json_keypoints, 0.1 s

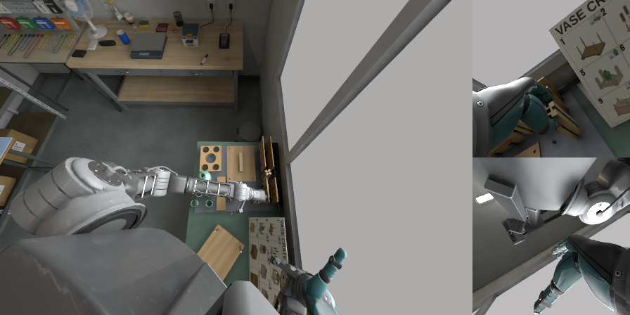R 255 -161 776, 67 20 72, -68 -23 70, 96, tips 15 -12 123, 21 106 124, 4 106 125, -13 107 122. L 354 28 154, 0 0 -100, -72 69 -1, 24, tips 15 -29 124, 24 -67 125, 5 -68 124, -10 -41 60. Base. Head 45 69. Camera 200 39 1083, 26 26 -93, 71 -71 0
{"right": {"points": [174.6, -185.4, 689.7, 294.0, -147.4, 735.3, 215.3, -174.5, 816.1], "thumb": [14.9, -12.1, 123.0], "index": [21.1, 105.7, 124.2], "middle": [3.9, 106.4, 125.3], "ring": [-12.5, 106.8, 121.6]}, "left": {"points": [353.9, 28.8, 274.5, 338.4, 43.5, 154.3, 370.3, 13.0, 154.6], "thumb": [15.3, -28.7, 123.6], "index": [23.9, -67.5, 124.8], "middle": [5.3, -68.2, 124.2], "ring": [-10.1, -40.6, 59.5]}, "base": [0.0, 0.0, 0.000], "head": [0.784, 1.200]}

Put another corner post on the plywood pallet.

{"right": {"points": [174.8, -185.7, 689.8, 294.1, -147.7, 735.4, 215.5, -174.7, 816.2], "thumb": [14.9, -12.0, 123.1], "index": [21.1, 105.6, 124.2], "middle": [3.9, 106.3, 125.3], "ring": [-12.6, 106.7, 121.6]}, "left": {"points": [353.9, 28.8, 283.5, 343.6, 38.5, 163.4, 365.1, 18.0, 163.6], "thumb": [17.3, -53.7, 114.6], "index": [21.9, -53.5, 121.8], "middle": [5.3, -55.2, 120.2], "ring": [-10.1, -41.6, 56.5]}, "base": [-0.1, -0.2, 0.000], "head": [0.782, 1.200]}
